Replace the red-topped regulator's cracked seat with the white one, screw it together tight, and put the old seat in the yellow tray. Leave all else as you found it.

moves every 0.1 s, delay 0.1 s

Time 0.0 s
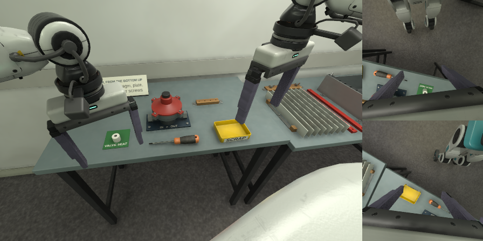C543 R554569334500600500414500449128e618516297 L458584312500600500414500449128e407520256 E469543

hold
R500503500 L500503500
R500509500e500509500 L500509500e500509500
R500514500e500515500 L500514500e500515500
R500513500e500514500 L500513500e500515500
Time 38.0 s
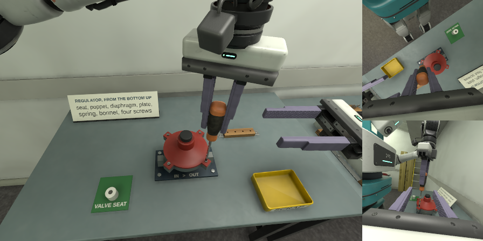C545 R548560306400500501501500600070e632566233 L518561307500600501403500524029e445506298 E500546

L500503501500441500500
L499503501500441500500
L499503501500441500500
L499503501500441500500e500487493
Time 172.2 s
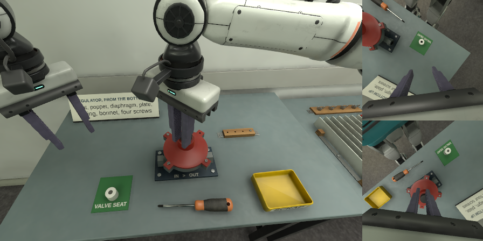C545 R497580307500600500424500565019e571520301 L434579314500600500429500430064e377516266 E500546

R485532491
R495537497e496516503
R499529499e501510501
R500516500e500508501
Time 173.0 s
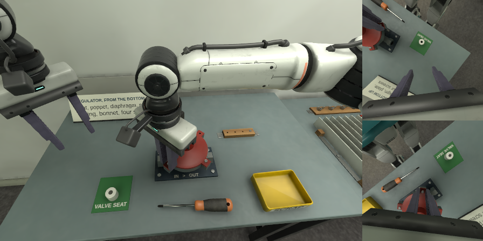C545 R493596305500600500424500565019e568527302 L434579314500600500429500430064e377516266 E500546

hold
hold
hold
R500492500
R500483500
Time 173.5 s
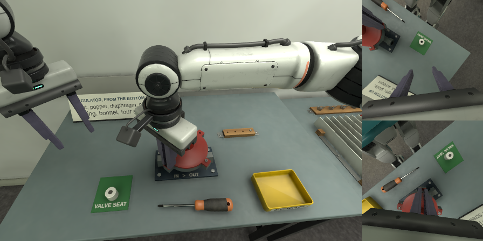C546 R493596305500600500424500565008e568526302 L434579314500600500429500430064e377516265 E500546

R501471501
R505463503
R515463511
R528469519
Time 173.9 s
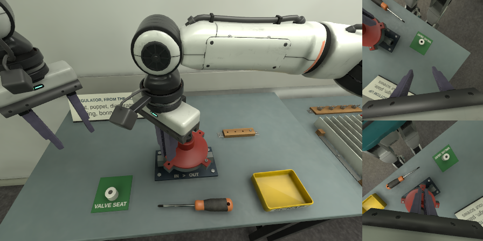C545 R494584305500600500424500565008e569521301 L434579314500600500429500430064e377516266 E500546

R541480527
R548491532
R551497535e537503490
R552500535e533502489
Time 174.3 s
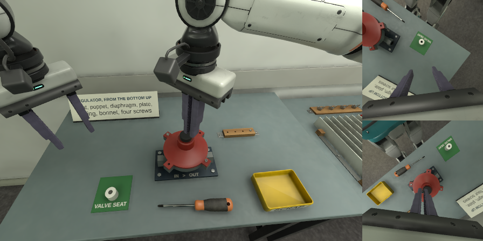C545 R510575316499600500424499565008e582519298 L434579314500600500429500430064e377516266 E500546

R552502535e531504488
R551504534e526506489
R550508534e522507490
R549515533
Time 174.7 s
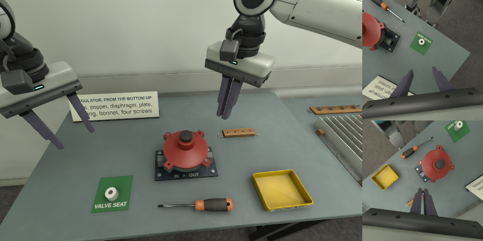C545 R533575332499600500424500565008e596521293 L434579314500600500429500430064e377516265 E500546

R546525531
R541535528
R533545523
R524551517
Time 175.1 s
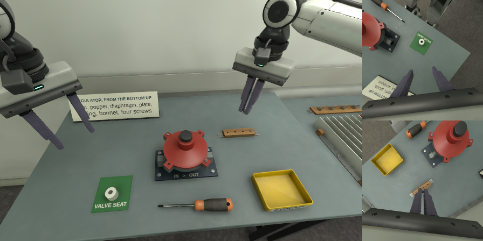C545 R553586345499600499424500565008e603528290 L434579314500600500429500430064e377516266 E500546

R515550510e504519499
R507543505e502515498
R502530502
R500518500
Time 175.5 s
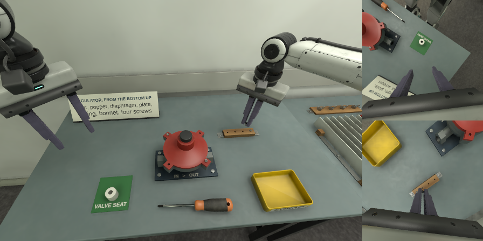C546 R561607350500600500424500565008e605537289 L434579314500600500429500430064e377516265 E500546

R499509500
R499504500
hold
R500501500
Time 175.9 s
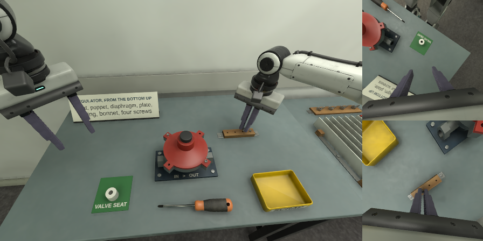C545 R561613350500600500424500565008e604539289 L434580314500600500429500430064e377516266 E500546

hold
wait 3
R500500500
R500502500
R500504500
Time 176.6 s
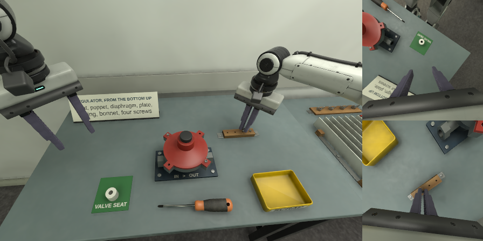C545 R561613350500600500424500565008e604539289 L434580314500600500429500430064e377516266 E500546

R500506500
R500507500
R500506500
R500505500
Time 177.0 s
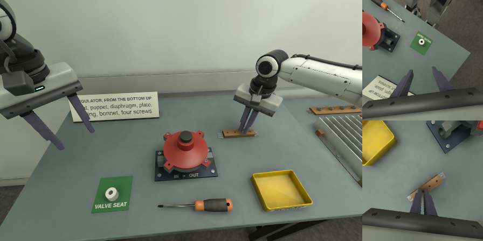C545 R561616350500600500424500565008e604541290 L434580314500600500429500430064e377516266 E500546

hold
hold
hold
R500500500500500500511
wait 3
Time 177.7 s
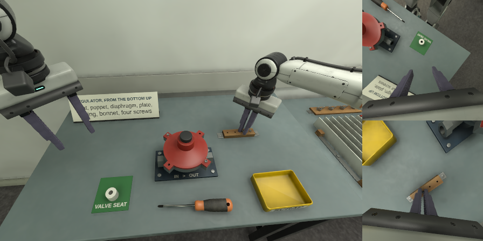C545 R561617350500600500424500565008e604541290 L434580314500600500429500430064e377516266 E500546

hold
hold
R500494500
R500483500
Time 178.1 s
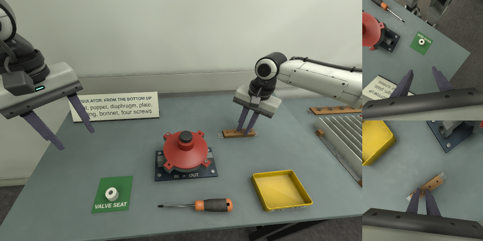C545 R561617350500600500424500565019e604541290 L434580314500600500429500430064e377516266 E500546

R498470498500498500500
R495461495500495500500
R491459490500489500500e502480499 Le500500499
R486462486500480500500e501480499
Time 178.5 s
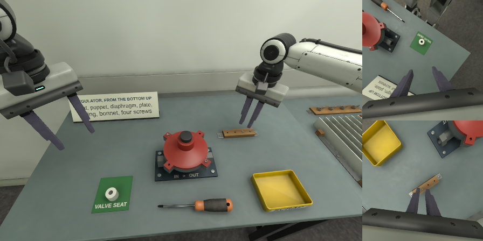C545 R559603349500600500420499561019e605536289 L434580314500600500429500430064e377516266 E500546

R483468483500473500500
R482476481499470500500
R481483480499469500500
R479488479500468500500
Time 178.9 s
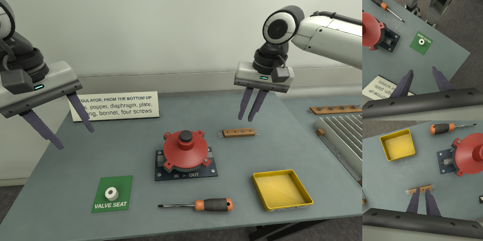C545 R552589341500600500403500524019e606529289 L434579314500600500429500430064e377516265 E500546

R479492479500467500500
R479494479499467500500e495496503
R478497478499468500500e495496503
R477499477499468500500e494499504
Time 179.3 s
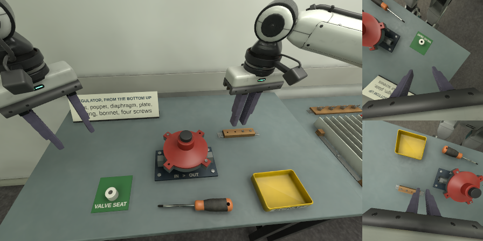C545 R542586332500600500404500474019e604528289 L434579314500600500429500430064e377516265 E500546

R476500475500469500500e492500505
R474500473500471500500e490500506
R471500470500475500500e488499507
R468500468499482500500
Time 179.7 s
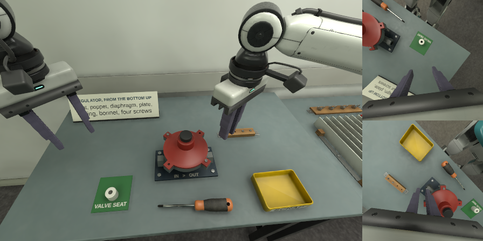C545 R531586320500600501425500433019e601527291 L434579314500600500429500430064e377516265 E500546

R469501469499490500500
R474502473
R483509482
R492520492
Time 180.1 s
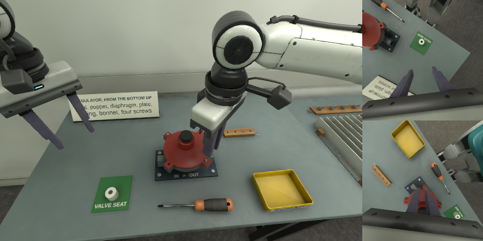C545 R519587308501600500435501424019e593527296 L434579314500600500429500430064e377516265 E500546

R498523498
R500517500
R501510500
R501506501
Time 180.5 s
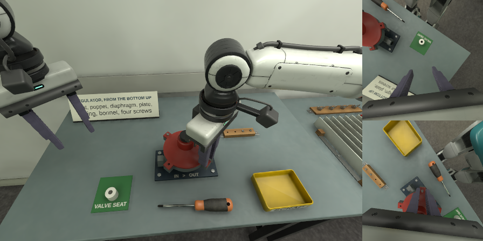C546 R518595307500600500435500424019e592531296 L434579314500600500429500430064e377516265 E500546

R500503501500500500481
R500501500
hold
R500500500
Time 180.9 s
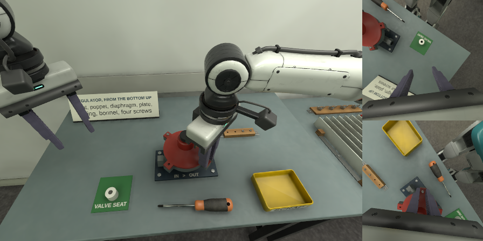C546 R518596307500600500435500424019e592532296 L434579314500600500429500430064e377516265 E500546

hold
hold
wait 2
R500492500
R500484500
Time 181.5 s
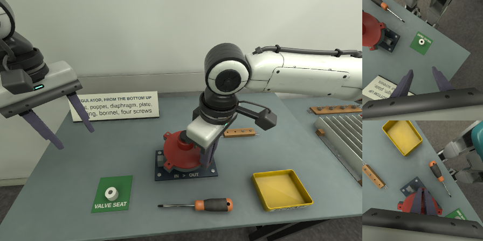C545 R518596307500600500435500424008e592532296 L434579314500600500429500430064e377516265 E500546

R503481503
R507483508
R517489521
R527496534e516497492
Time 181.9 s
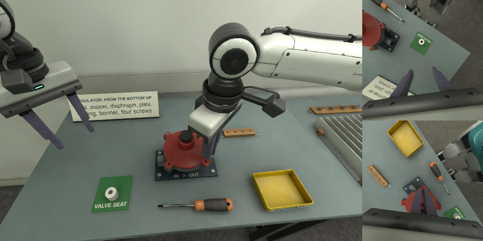C545 R519589308500600500435500424008e593529296 L434579314500600500429500430064e377516265 E500546

R535500543e519498490
R540501548
R541504550
R540509550
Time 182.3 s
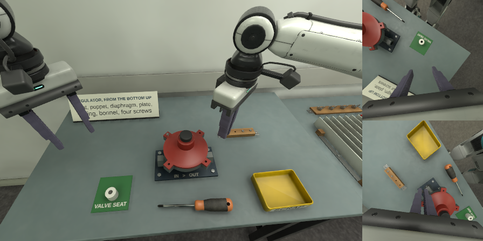C545 R534588326500600499435499424008e600528292 L434579314500600500429500430064e377516265 E500546

R536521545
R532533539
R522542527
R512544515e499518500
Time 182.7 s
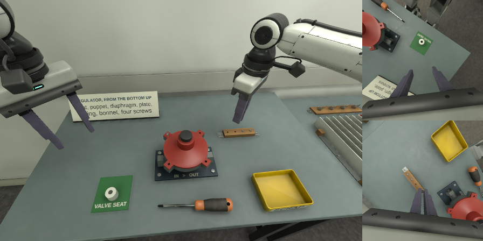C545 R550596346500600499435499424008e601533292 L434579314500600500429500430064e377516265 E500546

R504534507e499512500 Le500502501
R501521502
R499512500
R500506500
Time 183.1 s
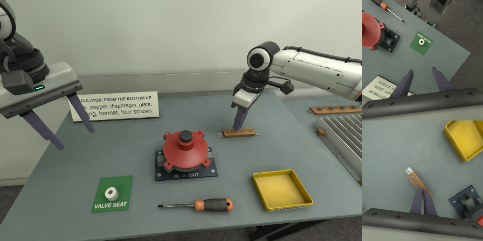C545 R553611350500600500435500424008e601539292 L434579314500600500429500430064e377516266 E500546

hold
hold
R499500500
hold
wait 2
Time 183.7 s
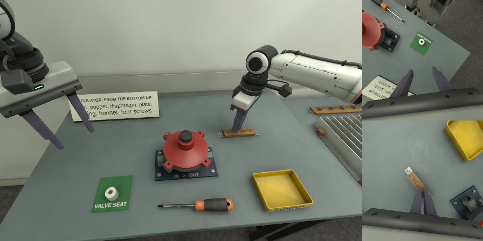C545 R553612350500600500435500424008e600540292 L434579314500600500429500430064e377516266 E500546

hold
R500501500
R500503500
R500505500
R500506500
R500506500
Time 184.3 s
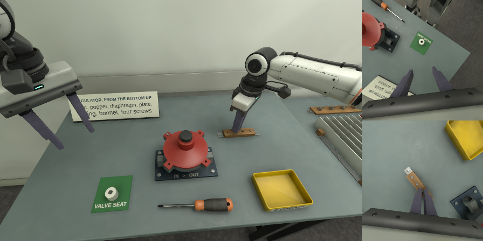C545 R553614350500600500435500424008e600541292 L434579314500600500429500430064e377516266 E500546

R500506500
R500505500
hold
hold
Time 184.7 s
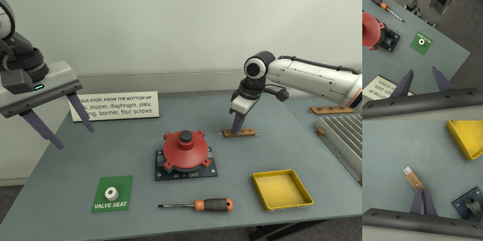C545 R553616350500600500435500424008e600542292 L434579314500600500429500430064e377516266 E500546

R500500500
hold
R500500500500499501511
hold
R500500500500500500500
hold
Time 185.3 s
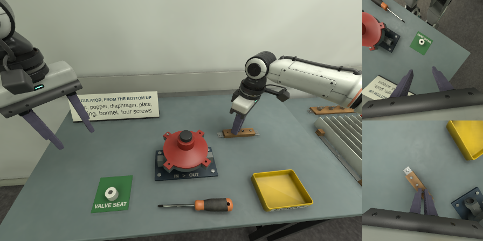C545 R553616350499600500435499424018e600542292 L434579314500600500429500430064e377516266 E500546

R500498500
R500489500
R499478500
R494463498
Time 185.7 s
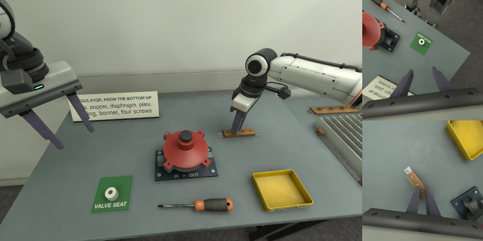C546 R553613350500600500435500424019e600541292 L434579314500600500429500430064e377516266 E500546

R486453496e497477503
R474452492e489476506
R464458488e482481509
R454470485e477485510
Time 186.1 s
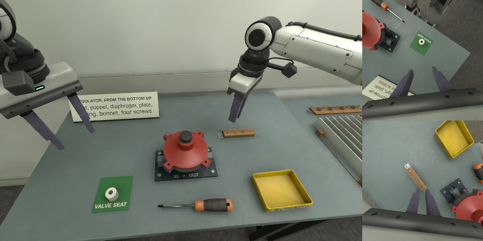C545 R545594347500600500435500424019e598533293 L434579314500600500429500430064e377516266 E500546

R448480484
R445490482
R443496482
R442500482
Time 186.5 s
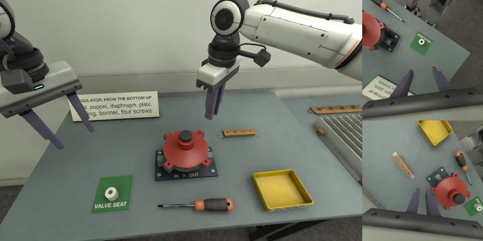C545 R522586340500600500435500424019e586527298 L434579314500600500429500430064e377516266 E500546

R443501482e459497508
R447504483e461496505
R453509485
R468516490
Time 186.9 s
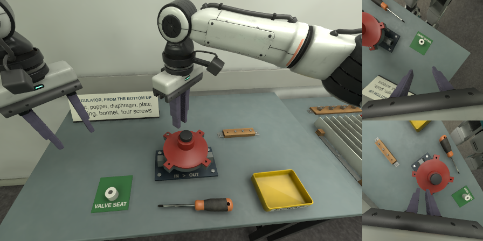C545 R497587332500600500435500424019e568526302 L434579314500600500429500430064e377516266 E500546

R484521495
R494518499
R498511500
R500506500
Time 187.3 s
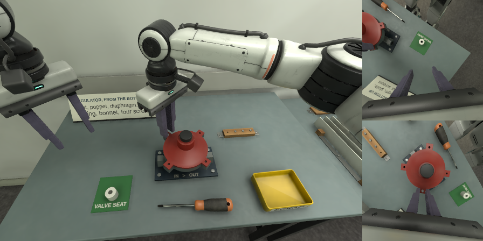C546 R490594330500600500435500424019e560530303 L434579314500600500429500430064e377516266 E500546

R501504500501500500481
hold
R500501500
hold
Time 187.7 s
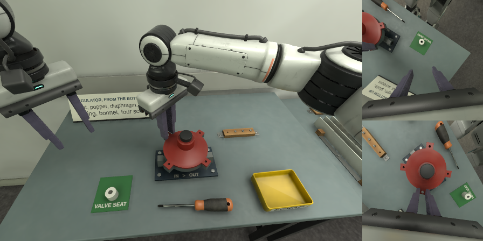C545 R491596330500600500435500424018e561531303 L434579314500600500429500430064e377516266 E500546

hold
hold
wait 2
R500492500
R501483500
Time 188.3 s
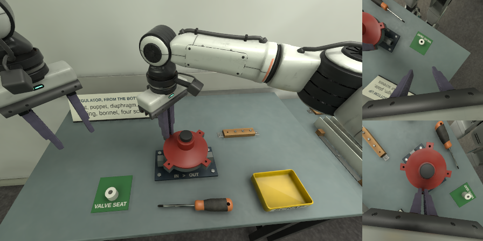C545 R491596330500600500435500424008e561531303 L434579314500600500429500430064e377516266 E500546

R506478502
R515478505
R532484511499500500500
R549491517e538494496
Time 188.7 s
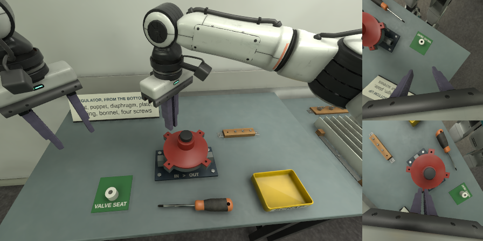C545 R495587332500600501435500424008e563527303 L434579314500600500429500430064e377516266 E500546

R558496521
R561500522
R561506521
R560513520
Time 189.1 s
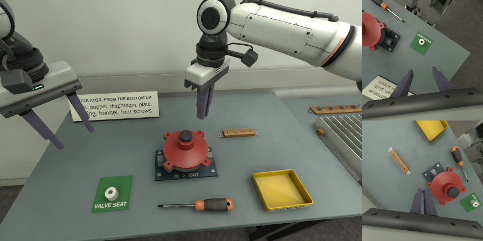C545 R521585341499600500435499424008e581527300 L434579314500600500429500430064e377516266 E500546

R554525519
R545537516e523515491
R530545511e516516493
R517546506
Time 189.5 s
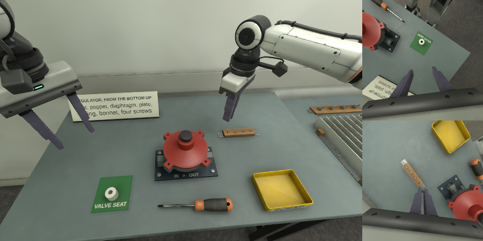C545 R543598348500600499435499424008e594533295 L434579314500600500429500430064e376516265 E500546

R507535503
R502521501
R500510500
R500505500
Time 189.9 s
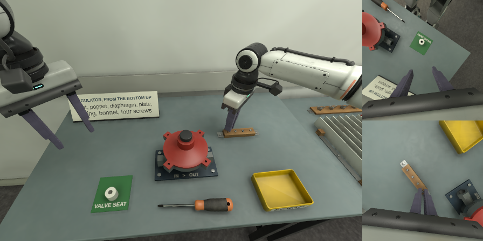C545 R546611349500600500435500424008e596539294 L434579314500600500429500430064e377516266 E500546

R500502500
R499501500
hold
hold
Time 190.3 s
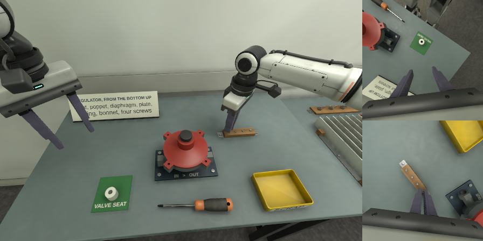C545 R546612349500600500435500424008e596540294 L434579314500600500429500430064e377516266 E500546

hold
R500500500
R500501500
R500503500
R500504500
R500505500
R500507500
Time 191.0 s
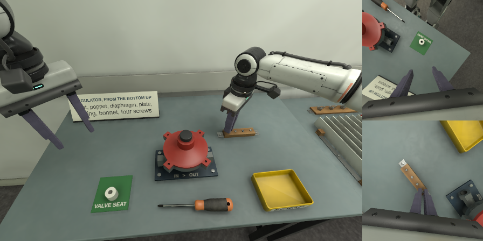C545 R546613349500600500435500424008e596540294 L434579314500600500429500430064e377516266 E500546

R500506500
R500505500
hold
hold
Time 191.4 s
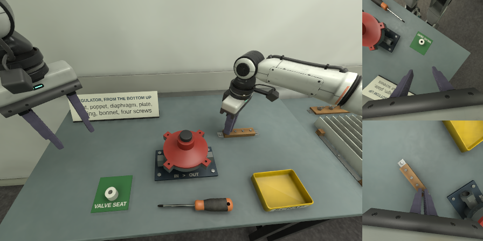C545 R546616349500600500435500424008e596542294 L434579314500600500429500430064e377516266 E500546

R500501500500500500511
hold
hold
hold
R500499500
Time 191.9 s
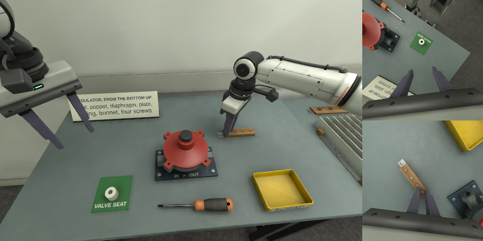C545 R546616349500600500435500424019e596542294 L434579314500600500429500430064e377516266 E500546

R500491500
R499479499
R496466497
R493457495e500479501
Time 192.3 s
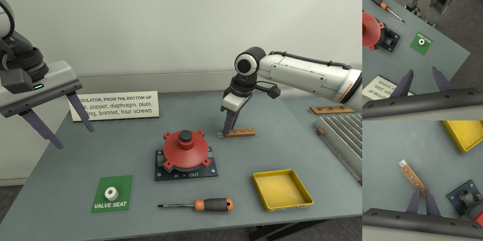C546 R546612349500600500435500424019e596540294 L434579314500600500429500430064e377516266 E500546

R486455490e499477500
R480457485500500500540e495479502
R474462480500500500540e492483503
R469468477500500500540e487484505
